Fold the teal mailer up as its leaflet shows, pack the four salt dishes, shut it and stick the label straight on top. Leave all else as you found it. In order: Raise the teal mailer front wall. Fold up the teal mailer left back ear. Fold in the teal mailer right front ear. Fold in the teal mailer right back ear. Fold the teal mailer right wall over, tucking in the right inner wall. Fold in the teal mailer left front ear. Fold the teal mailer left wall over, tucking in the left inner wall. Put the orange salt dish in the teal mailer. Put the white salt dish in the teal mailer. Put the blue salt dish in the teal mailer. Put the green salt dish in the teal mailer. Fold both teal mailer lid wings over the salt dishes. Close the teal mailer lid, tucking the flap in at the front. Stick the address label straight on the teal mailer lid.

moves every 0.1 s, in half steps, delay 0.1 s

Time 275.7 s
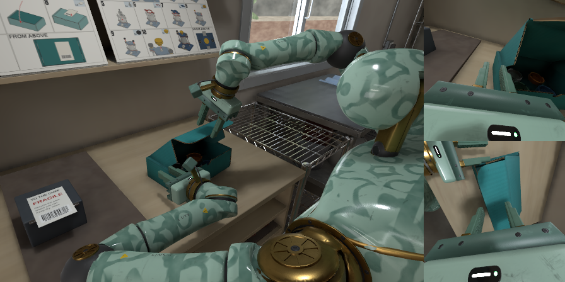C528 R498579422474594524430465562046e582521426 L470607409431513571572499569024e455596320

hold
hold
hold
R498502504
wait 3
R485494510500500500504
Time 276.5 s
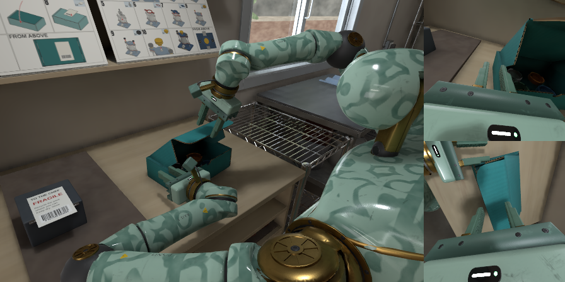C528 R498579422474593524430465562046e582521426 L470607409431513571572499569024e455596320

R473488521500498500514
R471496522
R476508521500500500506
R485516513
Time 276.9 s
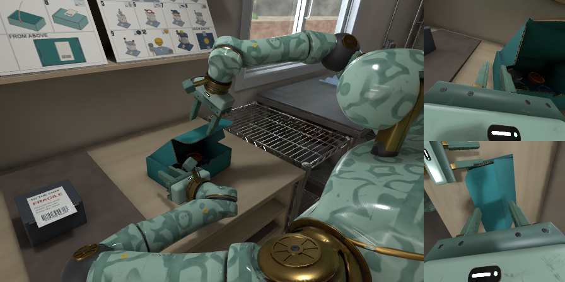C528 R493578426474594523430465562066e578524425 L470607409431513571572499569024e455596320

R491522508
R496528505
R499534503
R498536504
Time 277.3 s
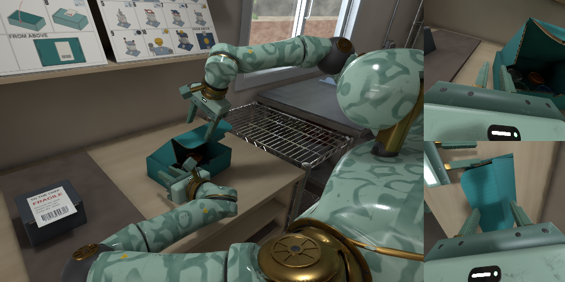C528 R492584427474594523430465562066e577526427 L470607409431513571572499569024e455596320

R495532506501500502503
R491530508502500503500
R490528510503500505500
R491518508
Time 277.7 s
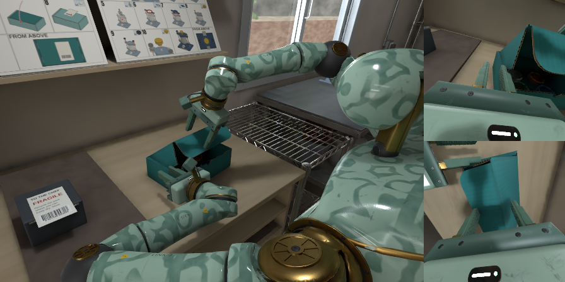C528 R491590428472593524431463562069e576529429 L470607409431513571572499569024e455596320

hold
R495502503503498501500
hold
R496502505501500502500
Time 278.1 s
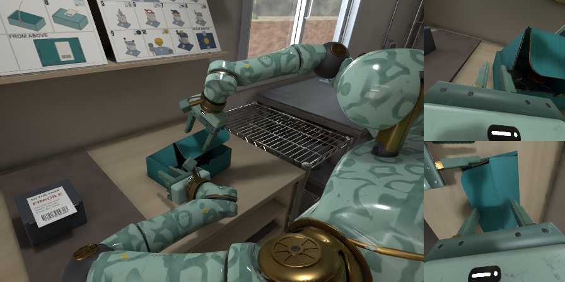C528 R491590428471592525430462561069e576529429 L470607409431513571572499569024e455596320

hold
hold
R493518507508502509484
R490532510514502517478
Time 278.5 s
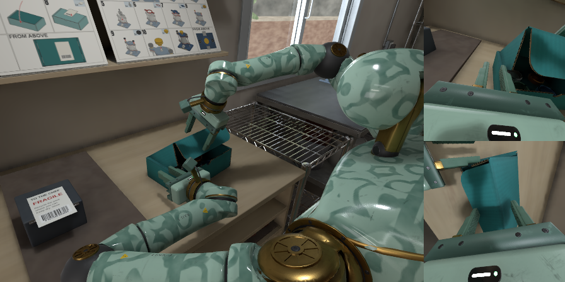C528 R491591428470592526431461561069e576529429 L470607409431513571572499569024e455596320

R486530512515500519500
R486526512517500518500
R491524508516500516500
R498524501513500515500
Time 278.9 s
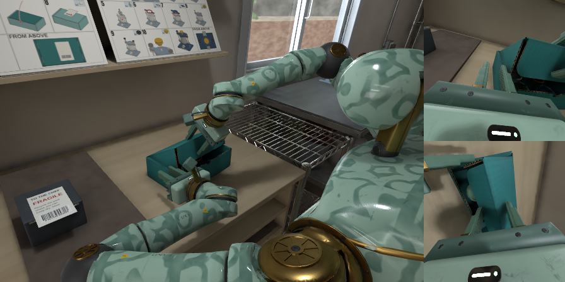C528 R489597430458582538438443555048e577529430 L470607409431513571572499569024e455596320

R503530498512500514500
R504532495507500507496
R503528498492500491500
R502522499479500476500
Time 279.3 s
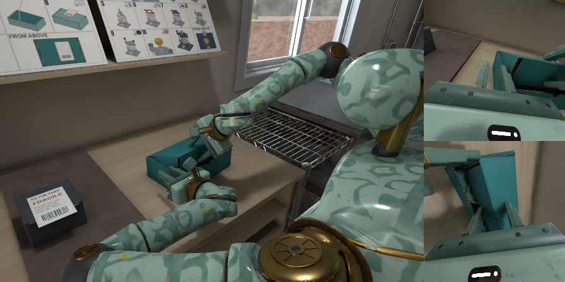C528 R490602429454578542441438552046e577529429 L470607409431513571572499569024e455596320

R500514500484500480500
hold
R497504502499500498496
R497504502499500498490
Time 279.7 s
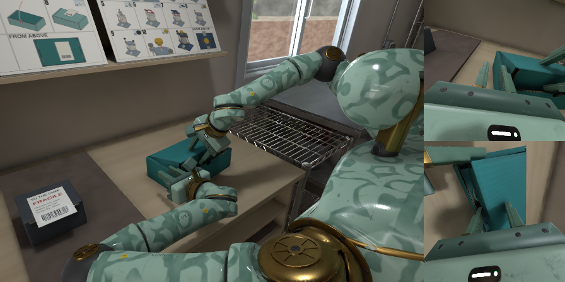C528 R491604428462586534436449557044e575531431 L470607409431513571572499569024e455596320

hold
R498504501497500499507
hold
R498504501499500498500
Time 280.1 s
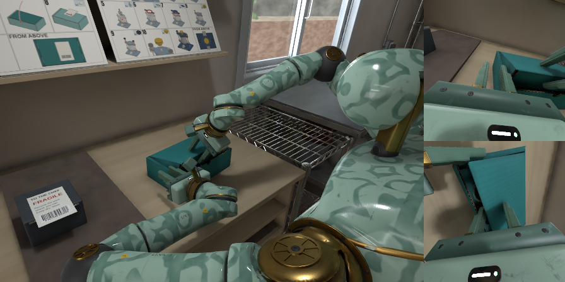C528 R491604428462586534436449557046e576532431 L470607409431513571572499569024e455596320

hold
R498502501 L498502501500500500500
hold
hold
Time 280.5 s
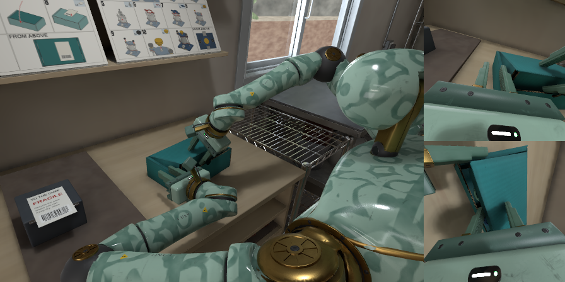C528 R491605428462586533435450557046e576532431 L470607409431513572572498569024e455596320

hold
R498500501
R498500501
R501496497
R502492496497500499500
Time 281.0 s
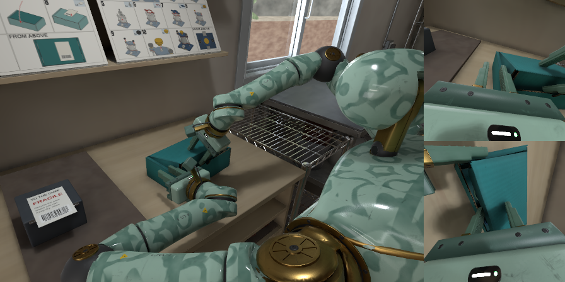C528 R491604428462586534435450557046e576531431 L470607409431513572572499569024e455596320

R502494496
R501498497
hold
hold
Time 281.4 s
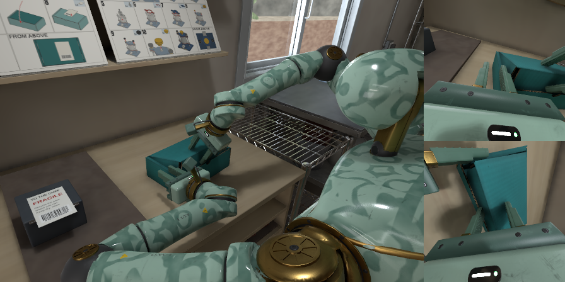C528 R492603428463587532435450558046e576531431 L470607409431513572572499569024e455596320

R498506504486500483516 L494492495
R501510504473498468526 L490480485
R505516497474498469500 L490464471
R512516489481500479500 L496456462e487474467
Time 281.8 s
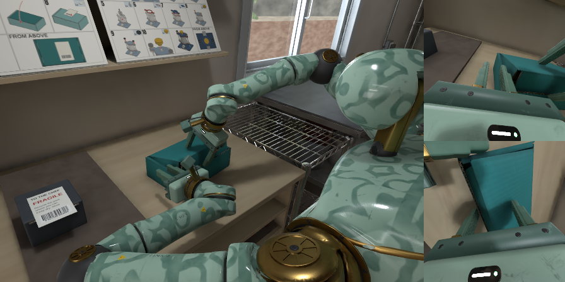C528 R491605428476595521428469562072e573535431 L468604407431514571572499569024e454594316

R512520489489500488500 L498470472
R508520494495500493500
R505520497 L500500500
R503518498
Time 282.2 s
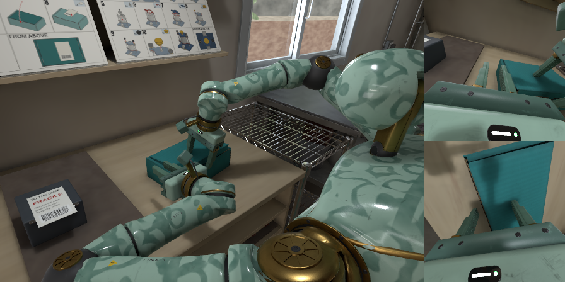C528 R493608427484598514426479564072e571538432 L468599402431514571572499569024e453591313

R503516498
R503516498
R502516499
R503516501
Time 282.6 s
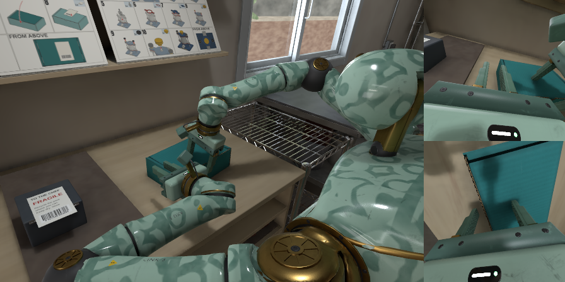C528 R493611427483598514426478564073e571539432 L468599402431513571572499569024e453591313

R503520501
R503522501
R503522501
hold
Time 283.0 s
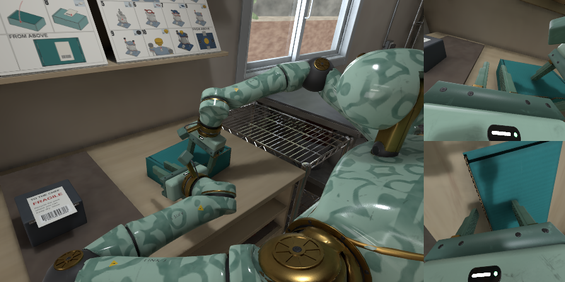C528 R493611427482597515427476564073e571539433 L468599402431513571572499569024e453591313

R503522501
hold
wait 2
L497500502
L495502503
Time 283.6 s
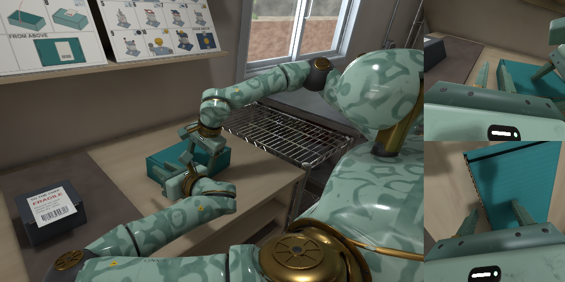C528 R493611427481597516427475564073e571539433 L468599402431513571572499569024e453591313

L495502503
hold
hold
R503468501 L499486503
R502424503494500495492 L496472505496504501505
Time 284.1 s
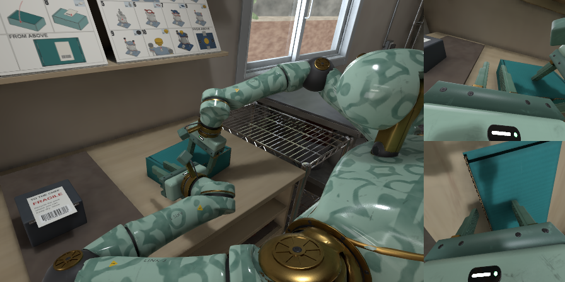C528 R494611427482597515427477564073e572538432 L468598402431513571572499569024e453591313

R501430516490502500500 L486470507473520514500
R501472530486504505488 L472474512449536528505
R499494542483506507500 L463482513438542530500
R499498544483506507491 L461484510437544531506e500418432
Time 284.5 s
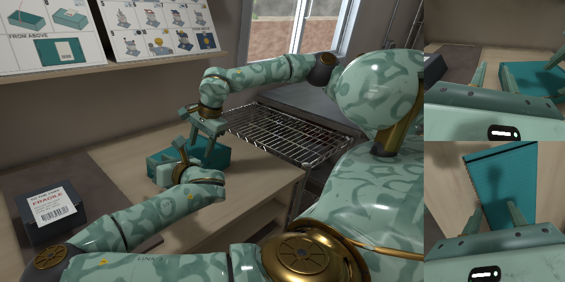C528 R493600431481598508428481567055e576537435 L463593405442524578581526552034e450576303

R499496542484506508500 L461482495436546534500
R499494542484506508490 L455482477436546534507
R499494542484506508500 L447484451438546533500
R499496542484506508491 L442486429438544533507
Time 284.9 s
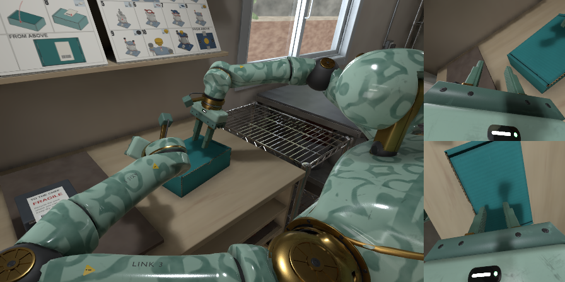C528 R493599441475597496433486572036e580542441 L453589402460550577579562501047e452563289

R499496542484504508500 L440488415440544533500
R499494542484504508491 L440492408443540534506
R499496542483506507500 L441500402463528530500
R499496542483506507491 L443508396485516525504
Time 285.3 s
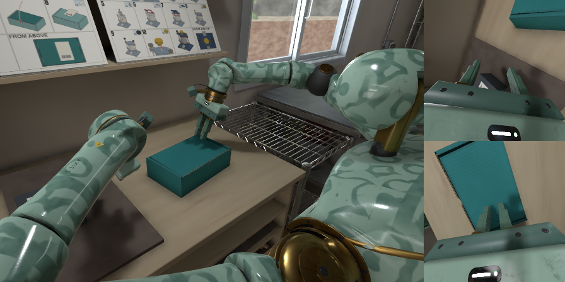C528 R493598451468594485436491576018e581548445 L439587383466570563554569452060e456564275

R498494540486506507500 L447514391501506519500
R500494539486506507491 L452518395514502517500
R499494542484506508500 L463536404531500527500
R500496539484506508500 L478546418540500538500
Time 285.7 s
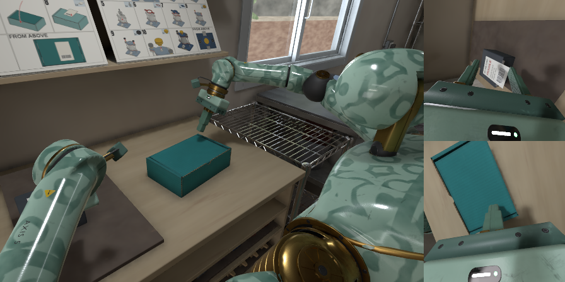C528 R493597460462589475440497580000e580553446 L428591360459560569540580455064e471576250

R501496523e494512499 L494528453527502525500e570548440
L503510486508502509503
R499500503500500500500 L501502502501500502500
L500500500
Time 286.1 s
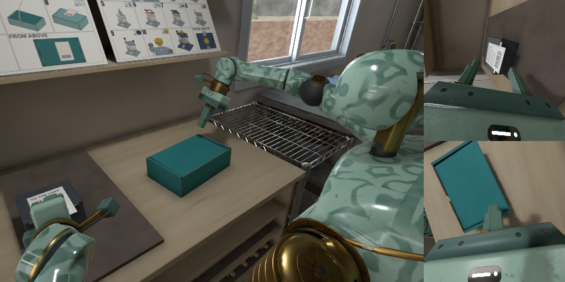C528 R493597465459586471442500581000e579555446 L426596352452541577526591468067e480582243

hold
hold
hold
hold
hold
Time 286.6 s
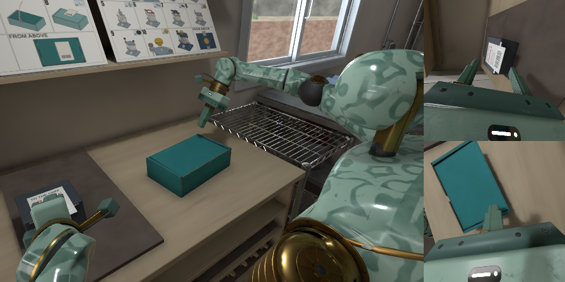C528 R493597465459586471442500581000e579555446 L426596352452541577527591468067e480582243

R501498497 L503498498
R502496496
L503498498
hold
R500500500
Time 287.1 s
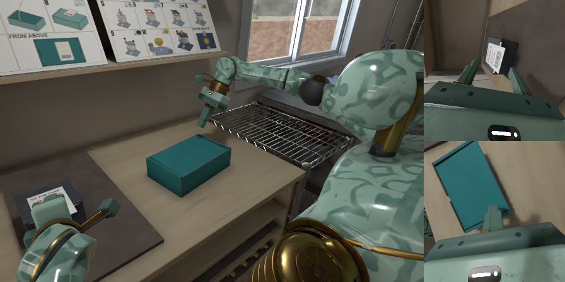C528 R493596464459586471442500581000e579554446 L426596352452541577527591468067e480582242

hold
L498510504500500500469
L492530510
L485540520500498500464
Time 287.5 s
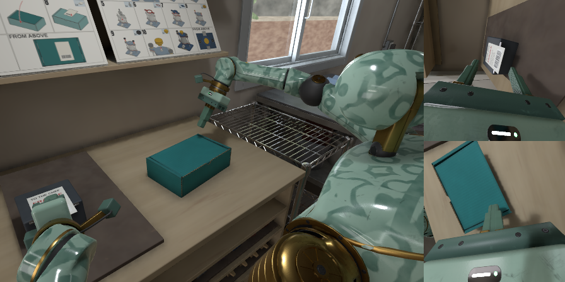C528 R493596464459586471442500581000e579554446 L426598352452541577527591468046e479582243

L479534529
L475524531500500500500
L479512526
L485504517500500500496
